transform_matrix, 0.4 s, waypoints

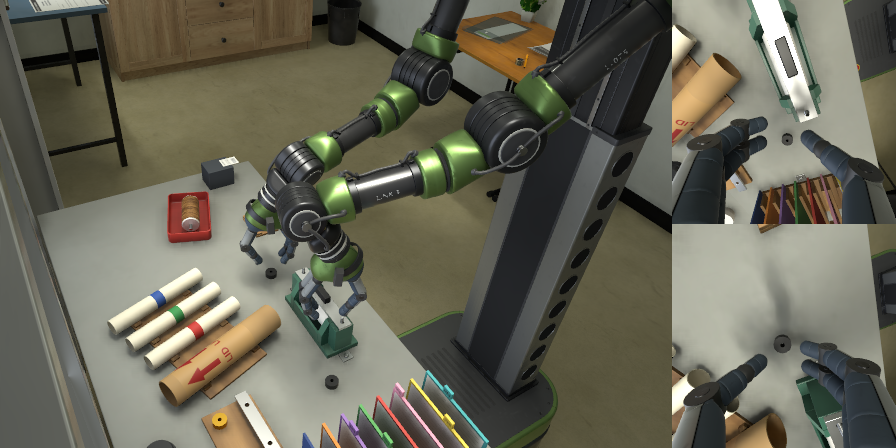R 586 -165 62, -5 2 -100, -96 29 6, 36, tips 0 -27 145, 12 26 147, -12 26 147. L 589 77 132, 4 -4 -100, -88 47 -6, 36, tips 0 27 146, 12 -26 147, -12 -26 147. Base. Camera 1002 670 921, -44 -64 -63, -85 52 7
right matrix: -0.288 -0.956 -0.054 0.586 -0.958 0.287 0.016 -0.165 0.000 0.056 -0.998 0.062; gripper: 0.036; thumb: 0.000 -0.027 0.145; index: 0.012 0.026 0.147; middle: -0.012 0.026 0.147
left matrix: -0.471 -0.881 0.042 0.589 -0.882 0.470 -0.040 0.077 0.015 -0.056 -0.998 0.132; gripper: 0.036; thumb: 0.000 0.027 0.146; index: 0.012 -0.026 0.147; middle: -0.012 -0.026 0.147
base: 0.000 0.000 0.000

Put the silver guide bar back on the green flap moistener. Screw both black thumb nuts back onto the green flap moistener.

right matrix: -0.288 -0.956 -0.054 0.586 -0.958 0.287 0.015 -0.165 0.001 0.056 -0.998 0.062
left matrix: 0.473 -0.879 0.056 0.603 -0.881 -0.473 0.015 0.112 0.013 -0.056 -0.998 0.132; thumb: 0.000 0.028 0.145
